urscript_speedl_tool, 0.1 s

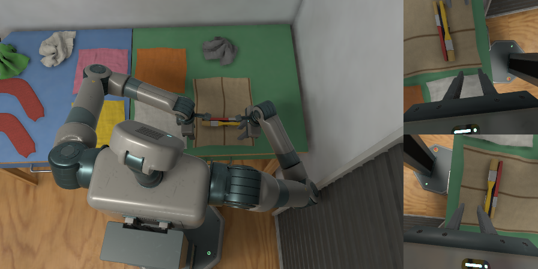R 185 1486 542, -25 97 1, -1 -2 100, 40. L -32 1452 534, 10 99 0, 1 0 -100, 44. Base. Camera 2357, 1 94 34, 100 -1 0

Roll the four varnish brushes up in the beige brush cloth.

speedl(in_tool([-0.052, -0.035, 0.033, 0.03, -0.11, 0.00]), a=5) # right
rq_move(176) # right
speedl(in_tool([0.120, 0.032, 0.140, -0.03, 0.06, -0.01]), a=5) # left
rq_move(167) # left
set_base([0.000, 0.000, 0.00])
